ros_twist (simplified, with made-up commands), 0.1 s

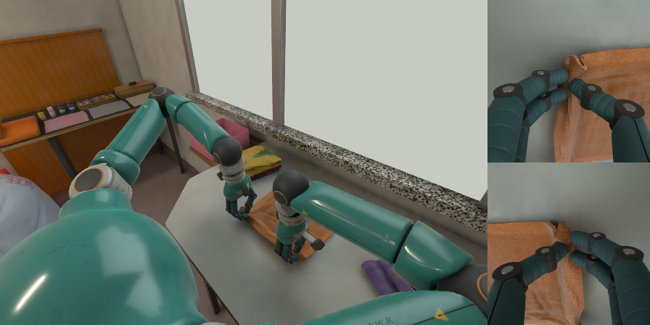R 423 -93 47, 12 2 -99, -99 1 -12, 1, tips 0 -9 144, 12 9 146, -12 8 145. L 421 106 45, 13 0 -99, 99 1 13, 0, tips 0 9 144, 12 -9 145, -12 -8 146. Base. Camera 106 -339 598, 49 67 -56, 77 -64 -8

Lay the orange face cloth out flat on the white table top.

right_twist: {linear: {x: -0.056, y: 0.000, z: -0.047}, angular: {x: -0.03, y: 0.16, z: -0.03}}
right_gripper: {position: 0.000}
right_thumb: {thumb_x: 0.000, thumb_y: 0.000, thumb_z: 0.000}
right_index: {index_x: 0.000, index_y: 0.000, index_z: 0.000}
right_middle: {middle_x: 0.000, middle_y: 0.000, middle_z: 0.000}
left_twist: {linear: {x: -0.056, y: 0.002, z: -0.043}, angular: {x: 0.01, y: 0.17, z: 0.00}}
left_gripper: {position: 0.000}
left_thumb: {thumb_x: 0.000, thumb_y: 0.000, thumb_z: 0.000}
left_index: {index_x: 0.000, index_y: 0.000, index_z: 0.000}
left_middle: {middle_x: 0.000, middle_y: 0.000, middle_z: 0.000}
cmd_vel: {linear: {x: 0.000, y: 0.000}, angular: {z: 0.00}}
